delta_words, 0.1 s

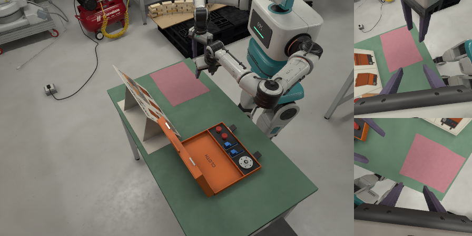R 83 896 1166, 1 100 0, -71 0 71, 70. L 95 872 1003, -12 89 44, 96 0 26, 70. Base. Camera 1087, -4 77 64, 100 5 0

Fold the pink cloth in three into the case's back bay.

R right 1 up 1 L right 1 up 1 tipaway 0 B536498456
